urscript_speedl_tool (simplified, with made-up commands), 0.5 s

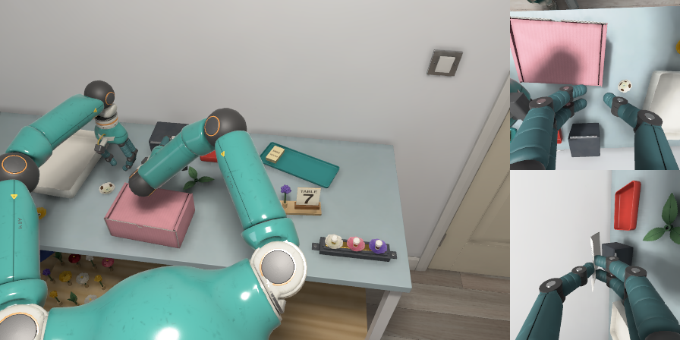R -255 885 974, 15 31 94, -3 95 -31, 0, tips 0 -8 145, 12 5 146, -12 6 146. L -392 870 889, -1 100 -1, -98 -1 21, 23, tips 0 21 145, 12 -20 147, -12 -19 147. Base. Camera 1068, 0 71 70, 100 0 0

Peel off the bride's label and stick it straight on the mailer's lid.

right: speedl(in_tool([0.083, 0.033, -0.217, 0.03, 0.04, 0.02]), a=5)
right: rq_move(255)
right: set_thumb([0.000, 0.000, 0.000])
right: set_index([0.000, 0.000, 0.000])
right: set_middle([0.000, 0.000, 0.000])
left: speedl(in_tool([-0.010, -0.101, -0.008, 0.00, 0.00, 0.00]), a=5)
left: rq_move(207)
left: set_thumb([0.000, 0.000, 0.000])
left: set_index([0.000, 0.000, 0.000])
left: set_middle([0.000, 0.000, 0.000])
set_base([0.000, 0.000, 0.000])
